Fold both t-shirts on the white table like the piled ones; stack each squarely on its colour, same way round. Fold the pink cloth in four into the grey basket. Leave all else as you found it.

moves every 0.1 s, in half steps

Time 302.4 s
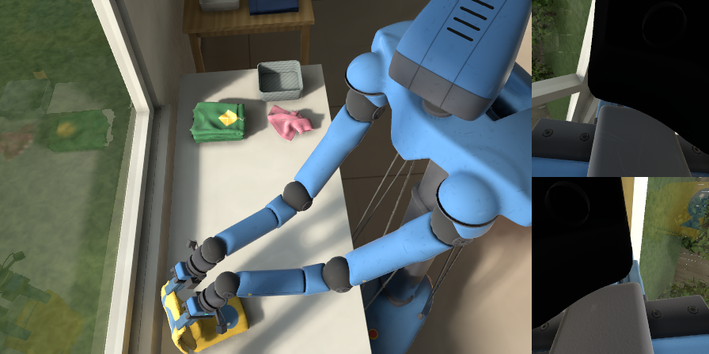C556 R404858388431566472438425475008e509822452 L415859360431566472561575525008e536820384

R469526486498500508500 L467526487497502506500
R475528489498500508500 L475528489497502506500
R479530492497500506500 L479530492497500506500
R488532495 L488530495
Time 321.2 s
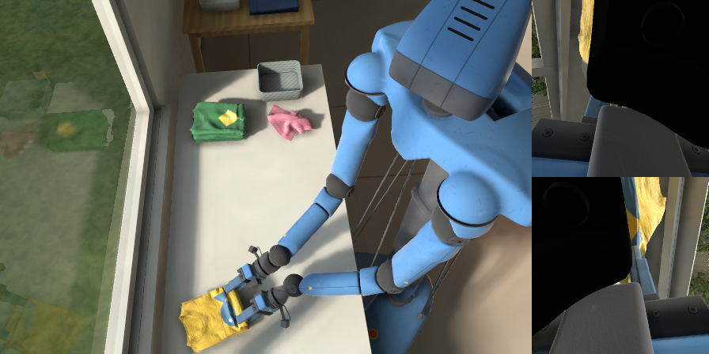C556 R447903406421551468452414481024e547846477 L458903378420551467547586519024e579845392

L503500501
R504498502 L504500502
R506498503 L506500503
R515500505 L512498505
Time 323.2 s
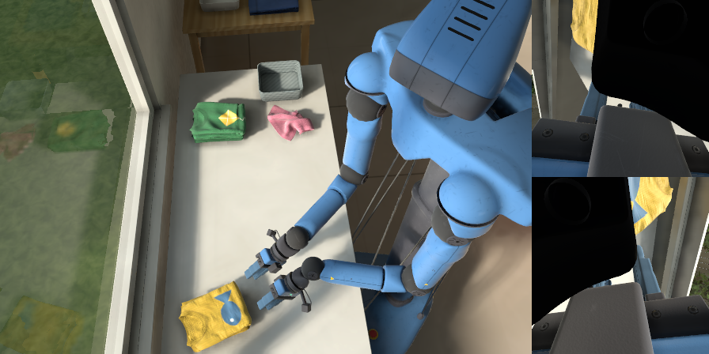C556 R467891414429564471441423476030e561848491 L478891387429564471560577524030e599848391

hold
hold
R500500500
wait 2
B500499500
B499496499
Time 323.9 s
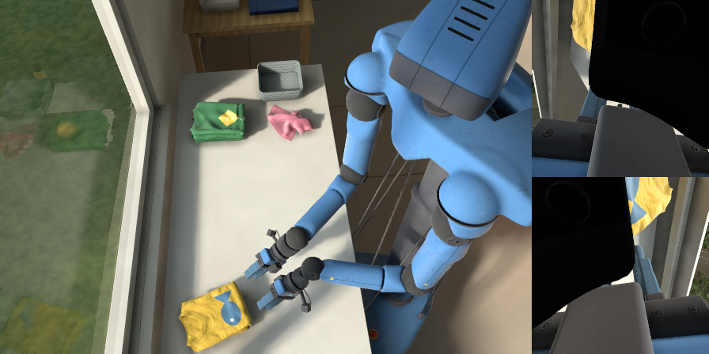C556 R467891414429564471441423476030e561848491 L478891386429564471560577524030e598848391

B497491497
B495486495
B493481494
B491477493
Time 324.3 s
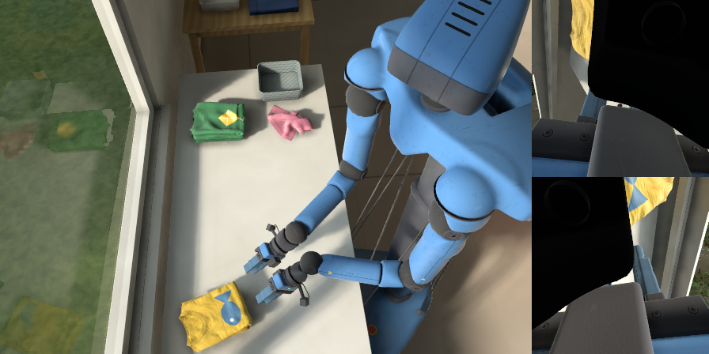C556 R466891421428564472440423476030e561848497 L477891394428564472560577523030e597848397

B490474492
B489470491
R500500500 B488466489
B486463488
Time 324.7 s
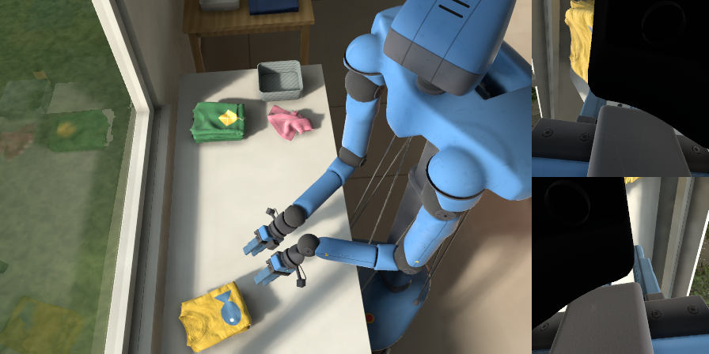C556 R465891439428564474440423478030e562848513 L475891411428564474560577521030e595848411

B485460487
B484457487
B484455486
B483453485
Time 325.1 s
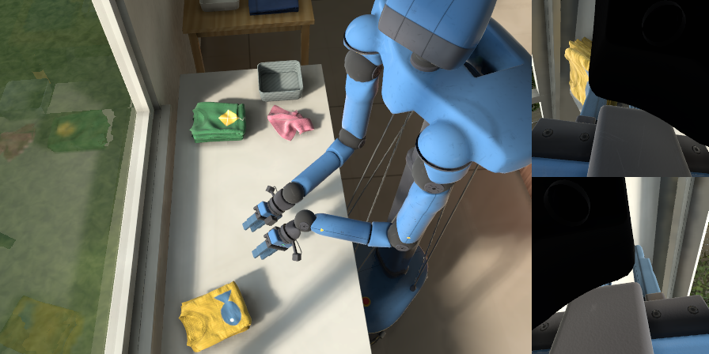C556 R464891465427564477439423481030e564848534 L473891436427564477561577519030e593848431

B482451484
B481450484
B481450484
B481450484
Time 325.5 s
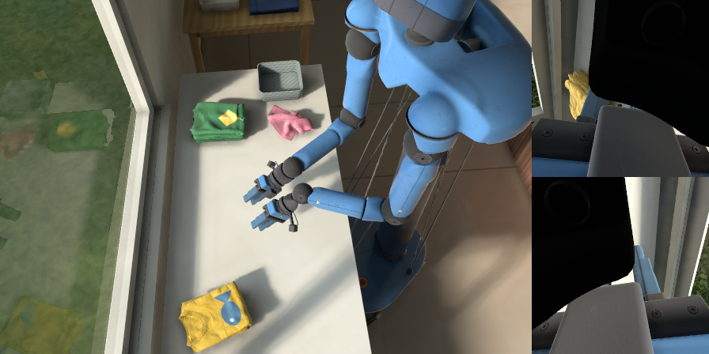C556 R464891495426564481438423484030e567848559 L471891466426564481562577516030e592848455

B481450484
B482450484
B482451485
B483453485
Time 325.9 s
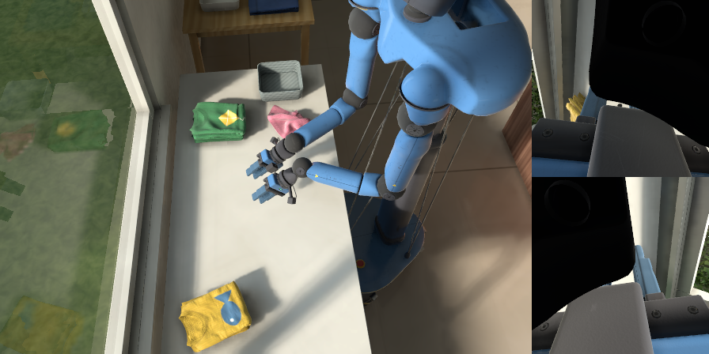C556 R465891525425564484437423487030e572848584 L472891496425564484563577513030e591848479

B483455485
B484457486
B485459487
B486462488
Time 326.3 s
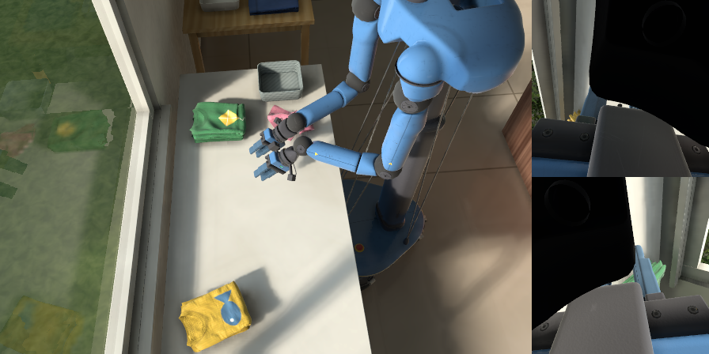C556 R468891551424564488437423489030e577848605 L473891522424564488563577510030e592848499

B488466489
B489469491
B490473492
B491477493
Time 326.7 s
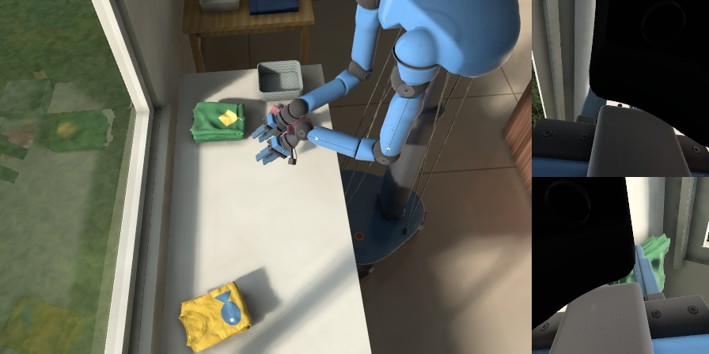C556 R470891568424564490437423491030e581848621 L475891539424564490564577508030e593848514

B493482494
B495486495
B497490496
B499495498
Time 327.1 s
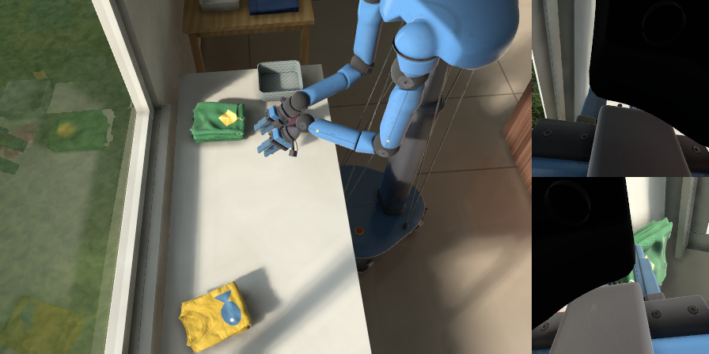C556 R472891579424564491437423492030e583848628 L476891550424564491564577507030e593848522

hold
hold
hold
hold
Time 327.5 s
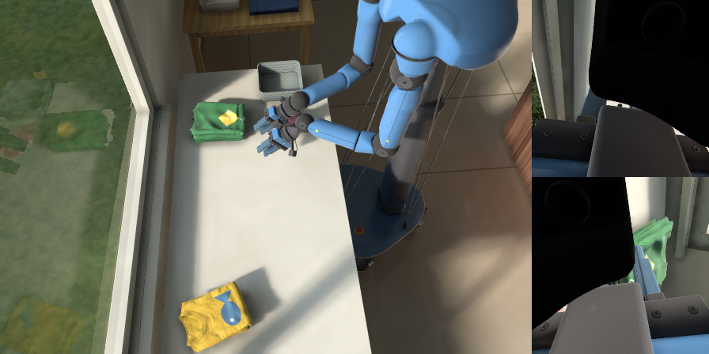C556 R472891579424564491436423492030e583848628 L476891549424564491564577507030e593848522

hold
hold
hold
hold
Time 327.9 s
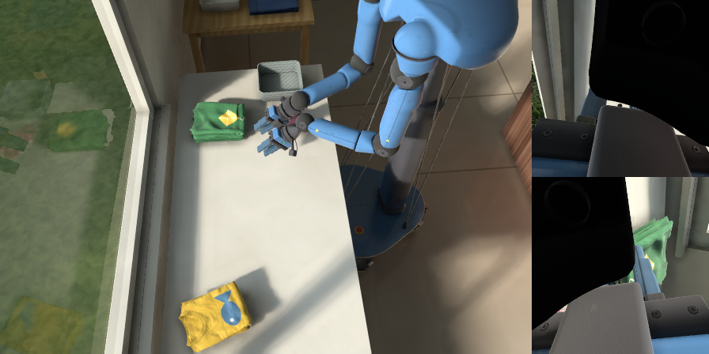C556 R472891579424564491436423492030e583848628 L476891550424564491564577507030e593848522

hold
R504500511500504496500 L507500508502496496500
R510502522498508489500 L514502515506490490500
R513504530498510485500 L518502522508488486500
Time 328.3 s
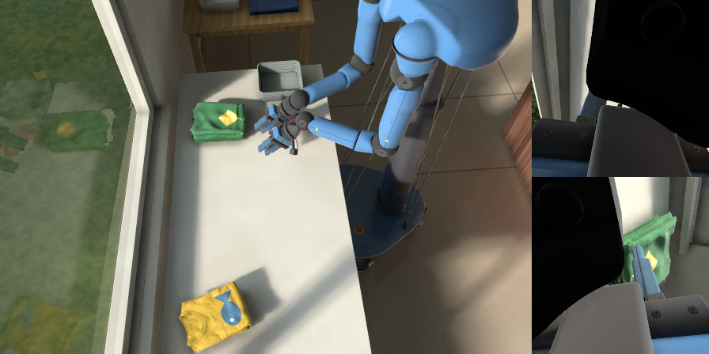C556 R473891581426567493433426495030e584848629 L477891551426567490566574511030e592848522

R515504533497510483500 L520504526508486486500
R516504535496512481500 L521504527509486483500
R515504538497514479500 L523504528510484482500
R517504541498514478500 L526504529512482481500
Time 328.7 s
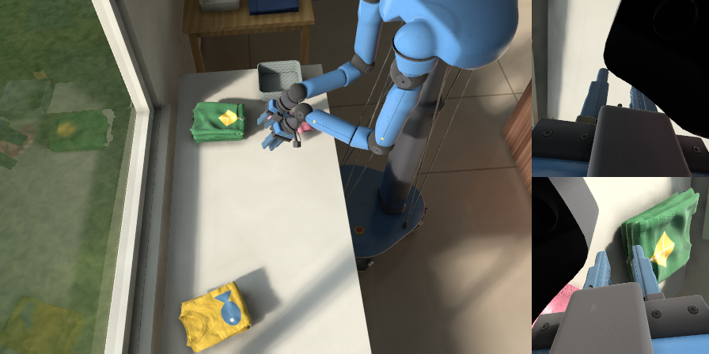C556 R476892589436577497423436503030e584848629 L482892557436576487572565524030e589847525

R518506543497516476500 L527504530511480480500
R520506546497516476500 L528506535513480478500
R520504549497516476500 L528506535513480478500
R520504549496518474500 L530506536514480476500
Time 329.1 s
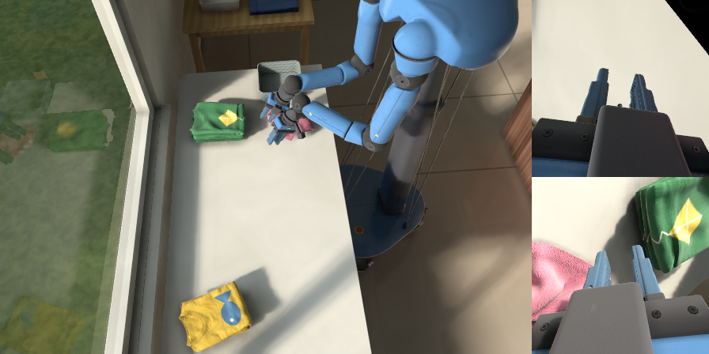C556 R481893599451587503414451514030e583848628 L488893564451586486576550541030e584847529

R521506548496518474500 L530504536514480476500
R521506548496518474500 L530506536514480476500
R520506549496518474500 L530506536513480478500
R520506549496518474500 L529506537513478478500
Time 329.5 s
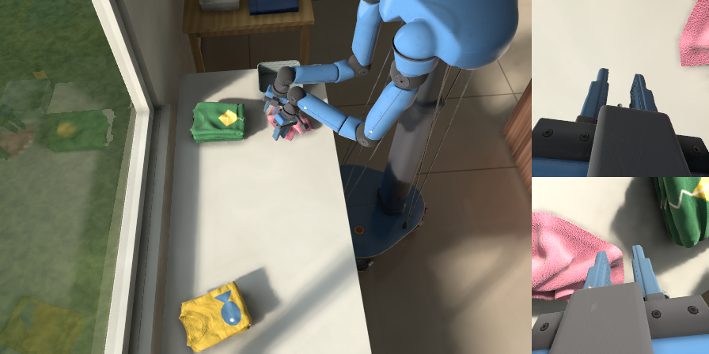C556 R485895610469595505409469527030e580848627 L494895572468594490576532557030e578845533

R521504548496516474500 L530506536512480477500
R520504546496516474500 L529504534513480478500
R516504544497516476500 L528506532513480478500
R518506543498514478500 L525504531512482481500
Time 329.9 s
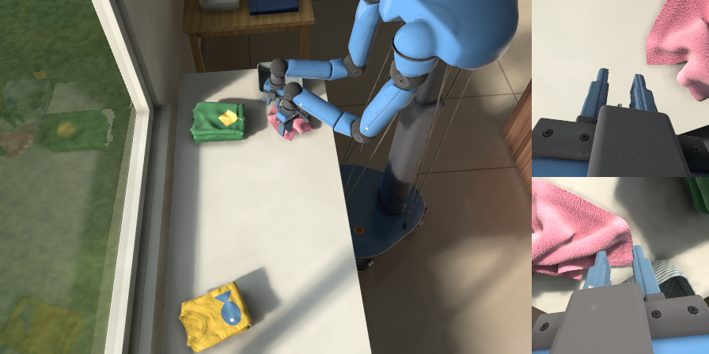C556 R489896620488599505409487539030e575847627 L501896580486599495569513571030e574844536

R518506538497514479500 L523504528512484481500
R514504536498514480500 L522504526510486482500
R513502534499512482500 L521504525510486485500
R513502530498510485500 L519504521508488486500
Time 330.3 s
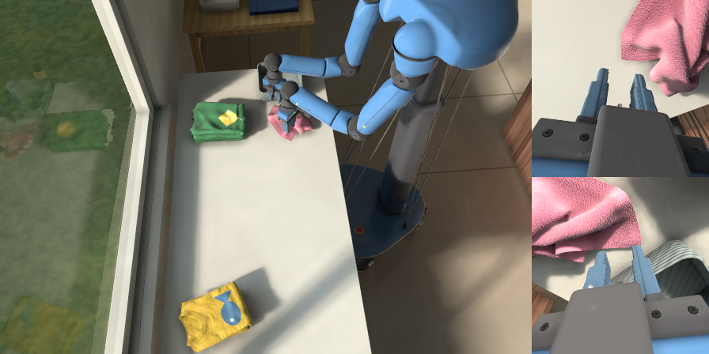C556 R492897628504600503412502548030e570847627 L506897586499600502561499579030e572843538

R511502523499508487500 L515502517507490489500
R505500513 L508500509505494492500
hold
R502500499500500500500
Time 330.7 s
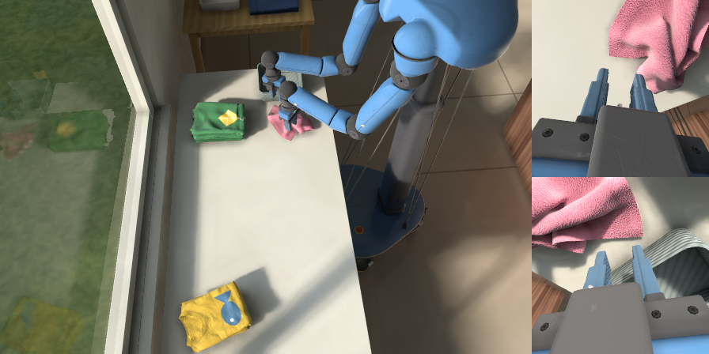C556 R494897632510599503415507551030e567847628 L508897588504600506557493582030e570842539

R502500499
hold
L501500502
R500504500 L501504502
R500518500e500518500 L500518500e500518500
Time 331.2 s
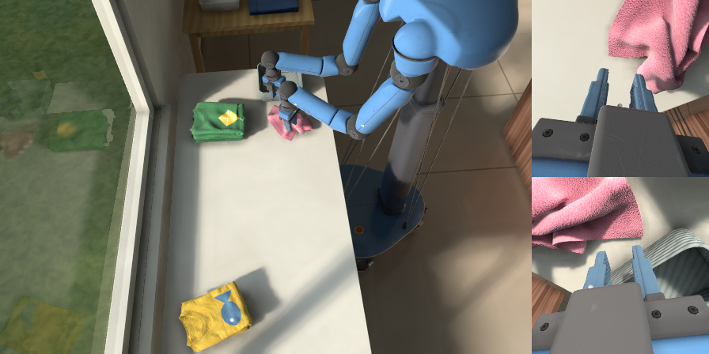C556 R494897632510599503415507551030e568847628 L508898589504600506557493582030e570842539

R500534500e500536500 L500534500e500536500
R500544500e500544500 L500544500e500544500
R500544500e500542500 L500544500e500542500
R500538500e500540500 L500538500e500542500
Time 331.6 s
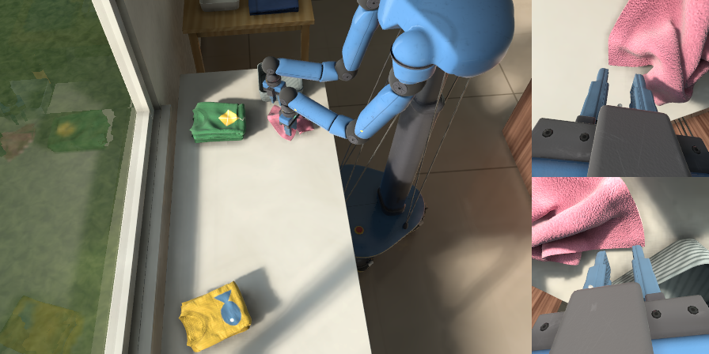C556 R494907632510599503415507551030e568855628 L508907589504600506557493582030e570851539

R500524500e500532500 L500524500e500532500
hold
hold
hold
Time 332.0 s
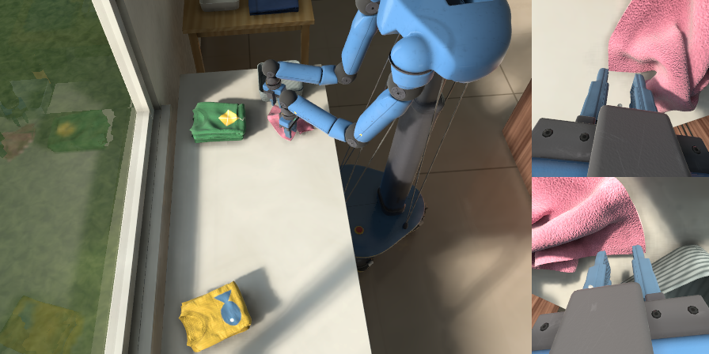C556 R494910632510599503415507551030e567859628 L508910589504600506557493582030e570855539

hold
R498506504 L498506501500494500500
R492510507 L492510502500490500500
R489512509 L489512504500488500500
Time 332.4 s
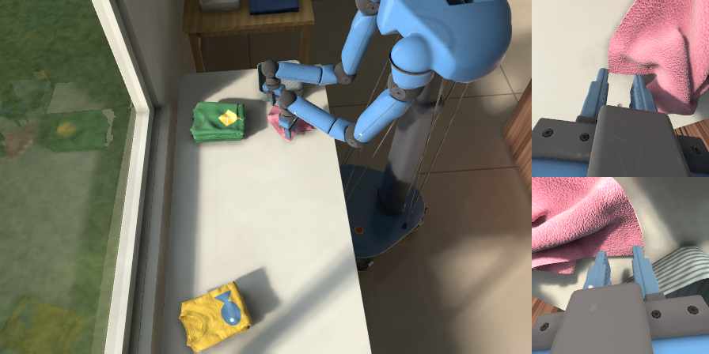C556 R493911632510599503415507551030e567859628 L507911589504600506554493584030e570854539

R487514510498498501500 L489514504500488500500
R486514508 L490514503500488500500
R490510506 L490510503500490500500
R496504505 L495506503500494500500
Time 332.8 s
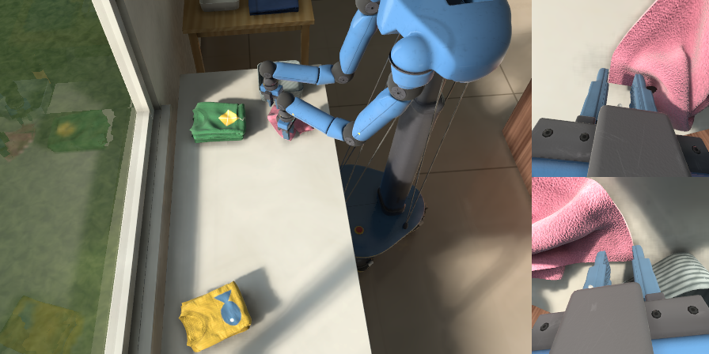C556 R490914634510599502414508551030e564859629 L505914590504600506547493588030e568854540

hold
R500500500
hold
hold
R500508500 L499506498
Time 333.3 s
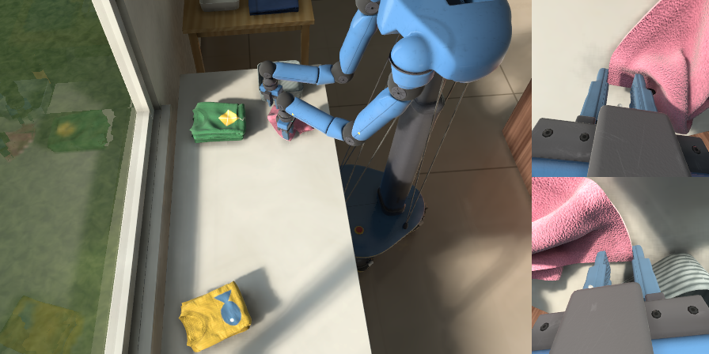C556 R490914634510600502414507551030e564858629 L504914590504600506546493589030e568854540

R498516501 L499514498
R497518499 L500518500
R497516499498498501500 L500516500503500501500
hold
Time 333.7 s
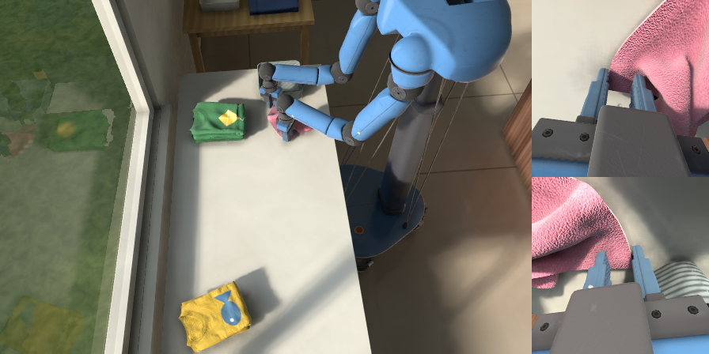C556 R490918634510600501414508550030e564858629 L504918590504600507546492588030e568854540

hold
hold
R500500500
L500502500
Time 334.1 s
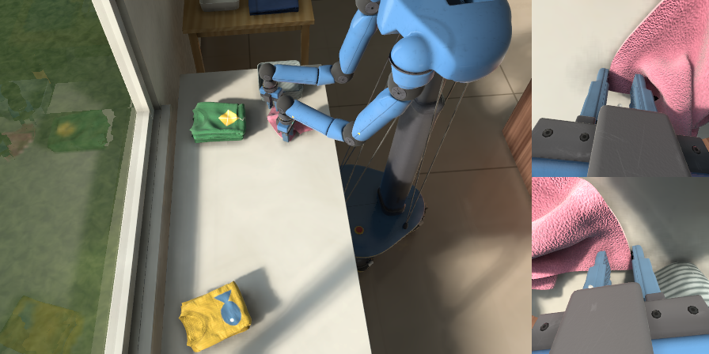C556 R490918634509600501414508550030e564858629 L504918590504600508546492588030e568854540

R500502500 L500504500
R500502500 L500506500
R500502500 L500506500
L500506500
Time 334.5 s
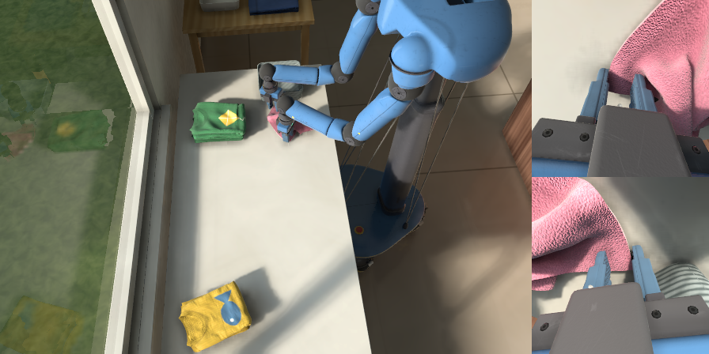C556 R490918634509600501414507550030e564858629 L504918590503600508546492588030e568854540

R500502500
hold
R500504500
R500504500500500500495 L502508499500500500495
R502502499 L503506501
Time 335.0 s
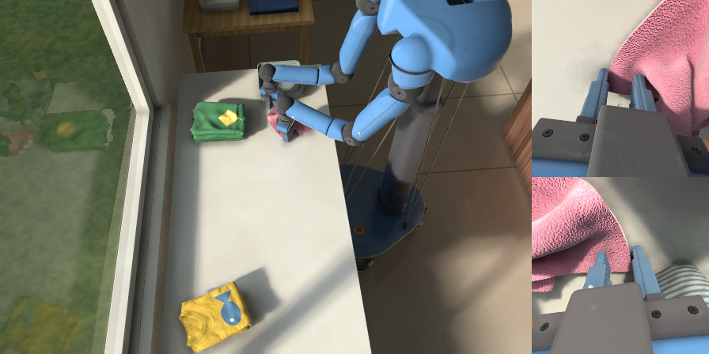C556 R490919634509600501414507550030e564858629 L504918590503600507546492588030e568854540

R503502498 L504506502
R503504498500500500490 L502506503499500498497
L502506503499500498492
R504502500 L505506504
